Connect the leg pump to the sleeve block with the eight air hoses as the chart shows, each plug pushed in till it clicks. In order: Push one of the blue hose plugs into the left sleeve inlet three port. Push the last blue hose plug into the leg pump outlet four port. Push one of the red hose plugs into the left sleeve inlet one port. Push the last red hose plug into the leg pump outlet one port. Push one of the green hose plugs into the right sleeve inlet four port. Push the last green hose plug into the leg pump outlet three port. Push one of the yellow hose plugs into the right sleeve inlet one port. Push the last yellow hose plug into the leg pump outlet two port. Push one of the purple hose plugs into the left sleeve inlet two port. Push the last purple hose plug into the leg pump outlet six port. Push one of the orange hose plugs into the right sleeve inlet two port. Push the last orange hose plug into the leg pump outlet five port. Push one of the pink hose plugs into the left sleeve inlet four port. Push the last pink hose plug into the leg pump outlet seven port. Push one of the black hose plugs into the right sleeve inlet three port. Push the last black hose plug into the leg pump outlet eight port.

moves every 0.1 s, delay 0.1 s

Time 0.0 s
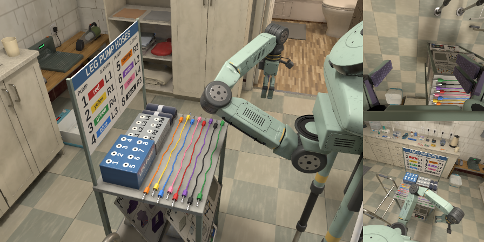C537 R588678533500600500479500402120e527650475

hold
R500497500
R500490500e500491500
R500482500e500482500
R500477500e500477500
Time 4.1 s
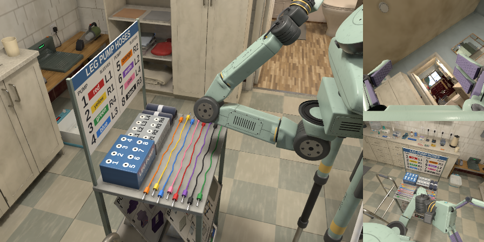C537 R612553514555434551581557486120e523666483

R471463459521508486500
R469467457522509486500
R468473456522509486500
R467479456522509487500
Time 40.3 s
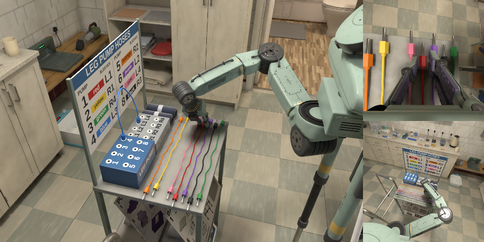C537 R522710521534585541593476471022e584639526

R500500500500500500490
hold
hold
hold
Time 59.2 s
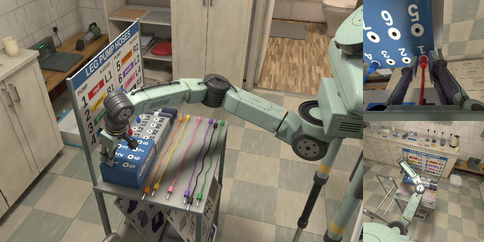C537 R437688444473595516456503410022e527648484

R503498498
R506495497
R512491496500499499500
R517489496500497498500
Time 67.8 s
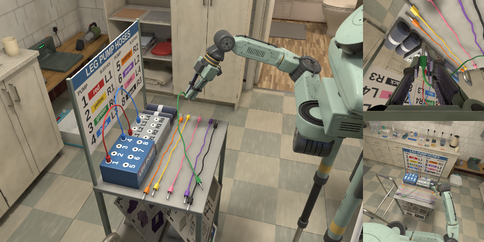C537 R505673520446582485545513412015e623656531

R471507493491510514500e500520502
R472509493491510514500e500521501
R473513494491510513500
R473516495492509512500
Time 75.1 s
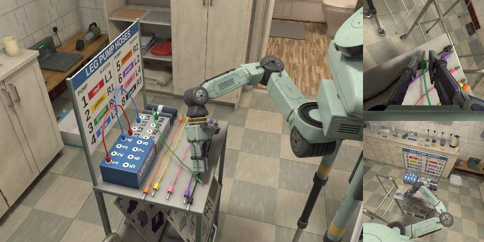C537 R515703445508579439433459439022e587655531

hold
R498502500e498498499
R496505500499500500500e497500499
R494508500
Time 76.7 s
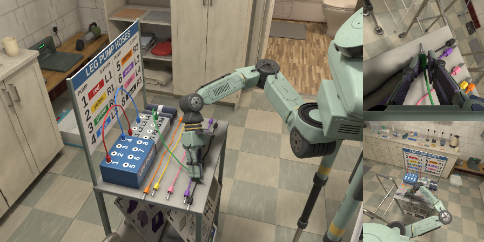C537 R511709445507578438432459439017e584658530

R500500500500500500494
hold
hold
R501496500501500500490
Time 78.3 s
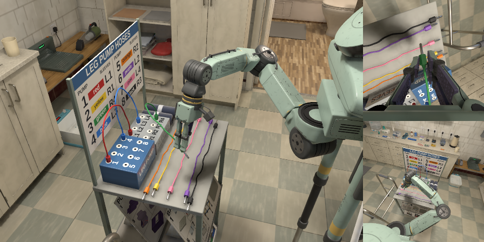C537 R497676447479595477445469422016e575640523

R466489507516499512500e473502488
R464494508515500512500e474504488
R463496508515500512500e479498487
R464497508516499512500e480500488
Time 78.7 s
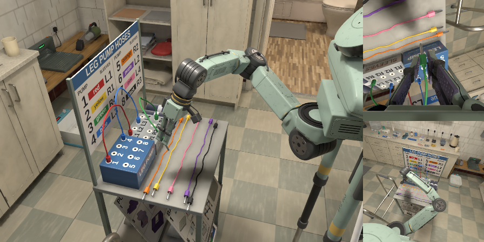C537 R482671451463593498450478416016e564640517

R464498508516499513500e481501488
R464501508515499513500
R465504509515499512500e485503490
R467509509513499511500e483513493
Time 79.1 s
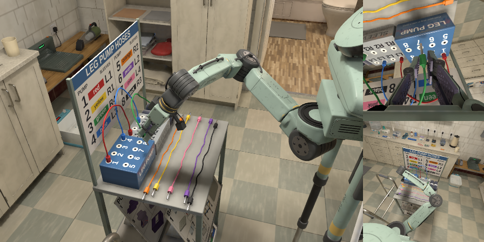C537 R467670454447583518454490412016e556639512

R468515510511499509500
R471516512509500507500
R472515513507500505500
R475512511504499503500
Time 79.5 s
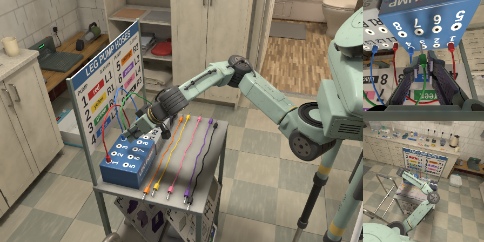C537 R453676459438573530455499411016e550643509

R478509511e495504497
R484505508
R490502505
R495502502
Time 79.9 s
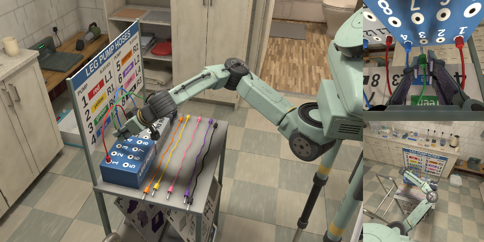C537 R445678463437571531456500410016e547645508

hold
R500500501
hold
hold
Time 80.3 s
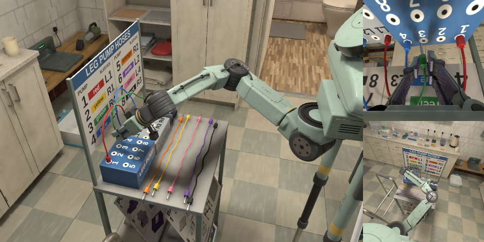C537 R444679464437571531456500410016e547646508

hold
R500502500498500504500
R500504500496500507500
R501506500495500508500
R501507500494501508500
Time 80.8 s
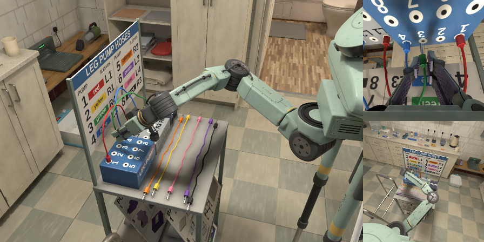C537 R444679464433568529456495410016e548648510

R500507499495500504500
R500507500496499497500
R499505501495499491500e497499497
R499502501494498487500e494496494
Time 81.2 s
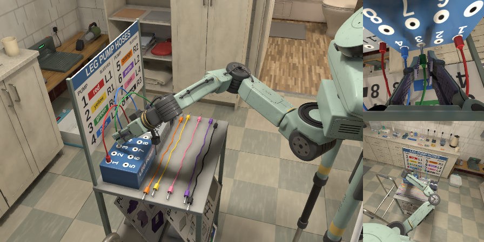C537 R444683464430567524456486411016e550652513

R499500500493497484500
R500502500492497483500
R499503500492498484500
R499504501493498485493
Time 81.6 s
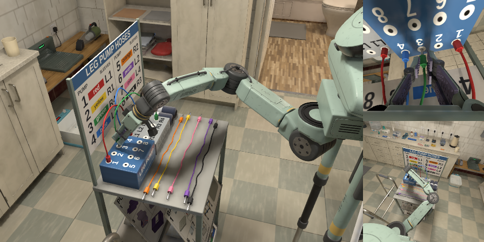C537 R444683464446583514456487411014e546652510

R499507500494498488493
R500511499496499491493
R500517499e497505498
R499520500499500498500e499506501
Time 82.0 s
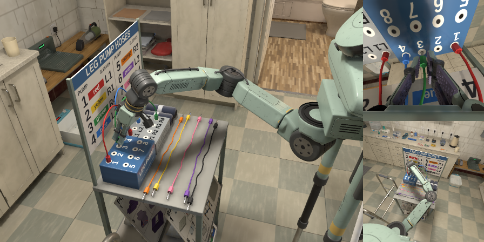C537 R444683464461592506456487411014e542652506

R499519500e500507502
R498521500
hold
R499511501
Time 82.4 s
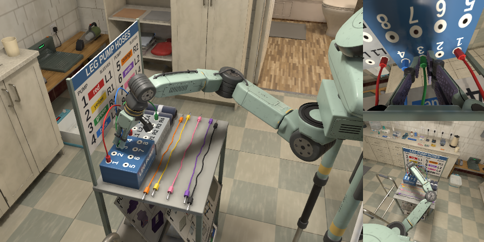C537 R444687464462592506456487411014e542653506

hold
hold
R499506500
R499502500499500498510
R499501500499500499507
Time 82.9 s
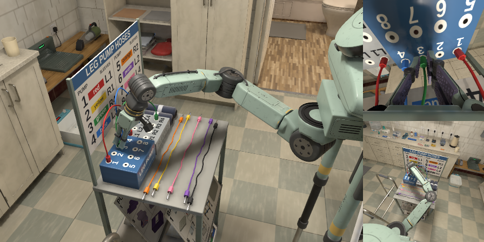C537 R444687464462592505456487411014e542654506

hold
R500500501500500500500
R500499500
R502497499
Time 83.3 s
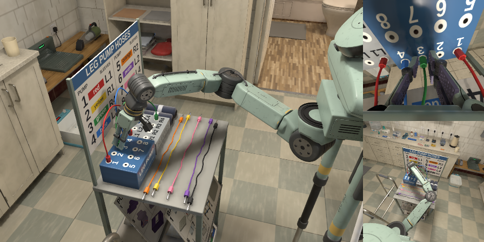C537 R444687464462593504456486411021e542654506

R506495497
R512492495500499499500
R517489494501497498500
R522488495501494497500
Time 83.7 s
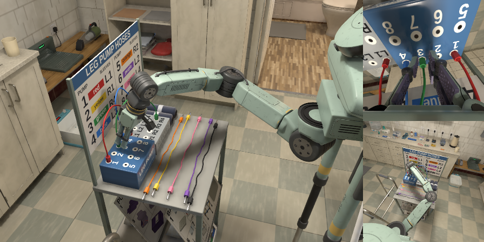C537 R447685462463593504457487411021e543653507

R527489496502491495500e509491506
R530491497503488493500e510490506
R531493498503485491500e509494506
R531495499503484490500e507497505
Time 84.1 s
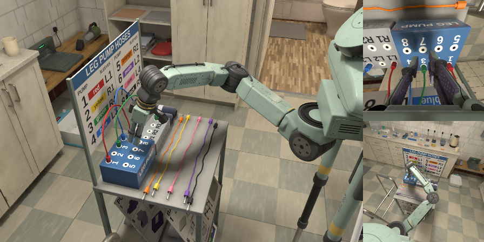C537 R459680461470595502470493405021e547649509

R532495500503484490500e508495505
R531495503503484490500
R529496507503483490500
R525500514503483490500e513490506
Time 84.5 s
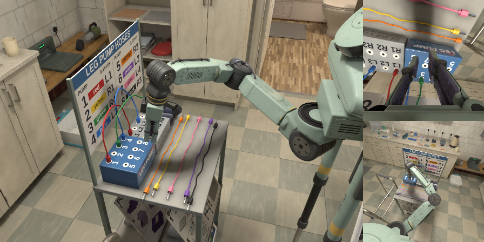C537 R473678461483599501494500400021e551648512

R521502521503484490500e516487507
R518504529503484491500e515490507
R515506534503484491500e516490507
R514507537503484490500e514492506
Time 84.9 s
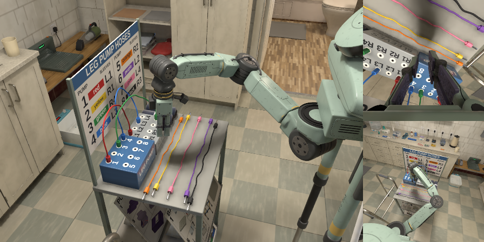C537 R482679471496600503519503402021e557644515

R513506536503484491500
R513508537504483491500e510500506
R513508538504483491500e512491503
R514507538504484491500e512491503
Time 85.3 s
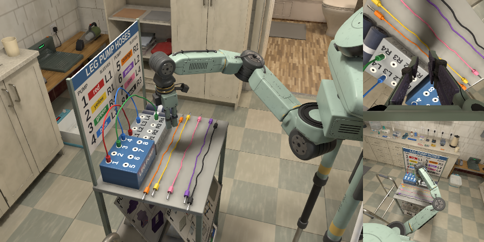C537 R488682487509599508543503410021e562642518

R515506537503484491500e510498505
R514507536503484491500e509498504
R514508536504484491500e511490501
R514507536504484491500e511490501
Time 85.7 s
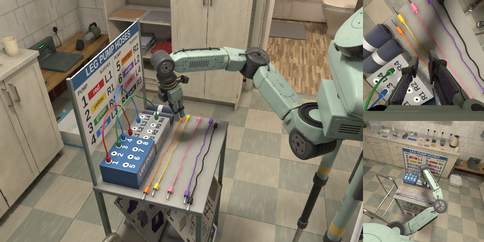C537 R494685503519597516564500423021e567640520

R514507537504483491500e510496503
R514508537504484491500e510501505
R514507535503484491500e510502505
R513508533503485492500e510502505
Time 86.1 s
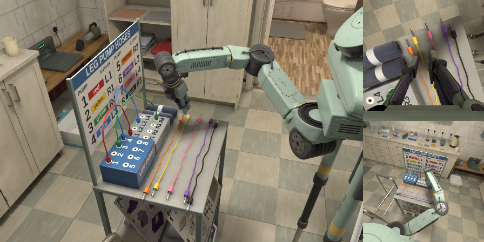C537 R501689519527593526581493441021e572638521

R511511530504485492500
R507516524503485492500
R502520517503487493500
R498521510503489494500
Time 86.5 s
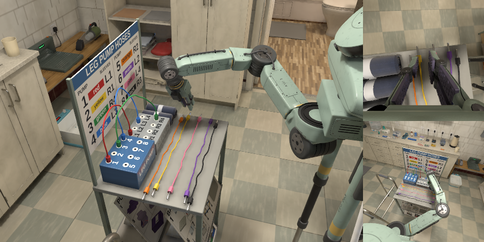C537 R505694531531588536590484460021e575640523

R495520504502491495500
R495516501501494497500
R497510501501497499500
R498504500501498500500
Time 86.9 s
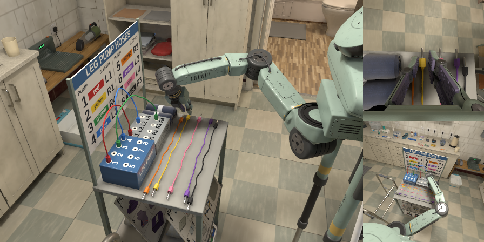C537 R504702533532585542593479470021e573644523

hold
R500501500
Re500496499
hold
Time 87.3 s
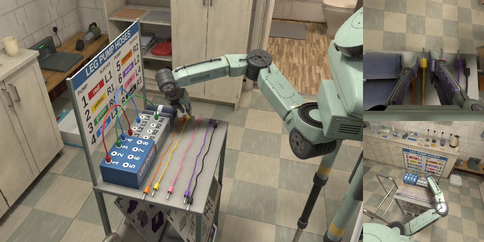C537 R503703533532585543594480471021e572644523

hold
R501502498500500501500
R502505497500500502500
R503509497500500502500
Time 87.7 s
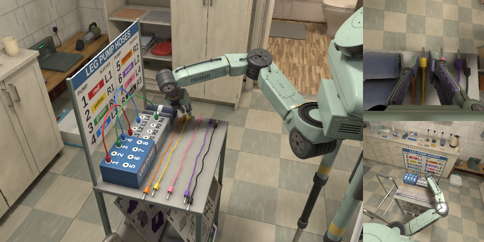C537 R504704533531585543594480471021e573644523

R503512498500501502500
R503512499
R502509500
R501506500
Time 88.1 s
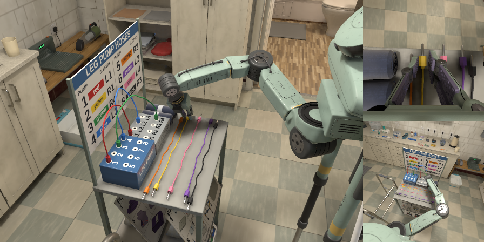C537 R505708532530585543594482470021e574646525

R501504500
hold
hold
R500500499500499500491
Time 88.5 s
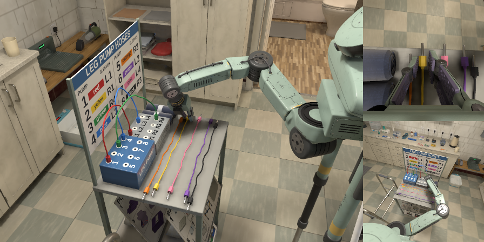C537 R505710532530585543594482470021e575647525

hold
R500500500500500500500
hold
hold
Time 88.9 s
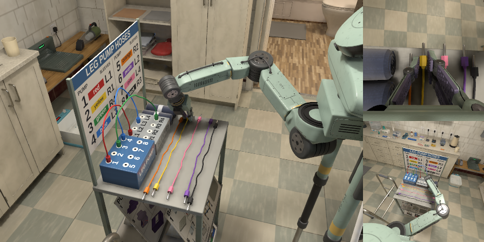C537 R505710532529585543594483471016e575647525

R499500500500500500495
hold
R500500500
hold
R500499500500500500490
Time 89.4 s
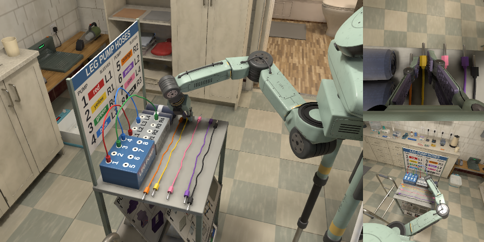C537 R505710532529585543594482471016e575647525

R500496501499501501500
R501491502498502503500
R501484503497504505500
R501478504495505507500e513490501
